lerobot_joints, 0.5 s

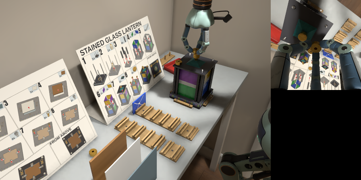R joints 3 -7 121 1 56 -82, 328 -13 1020, 0 1 -100, 19 98 1, 20, tips 0 -19 146, 16 9 146, -15 9 147. Torso joints 216. Base. Camera 158 774 1396, 39 -71 -58, -89 -46 -3
{"j1.pos": 2.6, "j2.pos": -7.2, "j3.pos": 120.9, "j4.pos": 1.0, "j5.pos": 56.4, "j6.pos": -82.1, "grip.pos": 14, "thumb_x.pos": 0.0, "thumb_y.pos": -18.6, "thumb_z.pos": 146.3, "index_x.pos": 15.8, "index_y.pos": 9.0, "index_z.pos": 146.1, "middle_x.pos": -15.5, "middle_y.pos": 8.9, "middle_z.pos": 146.6, "t1.pos": 216.0, "forward.pos": 0.0, "left.pos": 0.0, "turn_left.pos": 0.0}

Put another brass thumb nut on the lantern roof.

{"j1.pos": 13.1, "j2.pos": -3.1, "j3.pos": 109.0, "j4.pos": 2.2, "j5.pos": 64.3, "j6.pos": -138.5, "grip.pos": 4, "thumb_x.pos": 0.0, "thumb_y.pos": -5.9, "thumb_z.pos": 140.7, "index_x.pos": 0.9, "index_y.pos": 0.6, "index_z.pos": 137.7, "middle_x.pos": 0.7, "middle_y.pos": -1.5, "middle_z.pos": 137.4, "t1.pos": 216.0, "forward.pos": 0.0, "left.pos": 0.1, "turn_left.pos": 0.0}
